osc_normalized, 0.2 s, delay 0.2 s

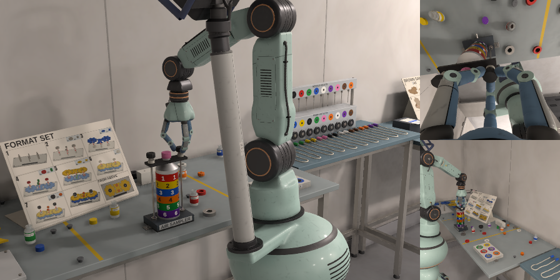R 286 29 1091, 0 2 -100, -81 -58 -1, 20, tips 0 -18 145, 15 9 145, -15 10 145. Base. Camera -763 1107 1539, 63 -73 -27, -76 -65 -2

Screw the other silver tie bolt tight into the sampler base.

[0.000, 0.000, 0.000, 0.000, 0.000, 0.237, 0.93, 0.000, -0.019, 0.015, 0.027, 0.001, 0.025, -0.013, 0.024, 0.028, 0.000, 0.000, 0.000]
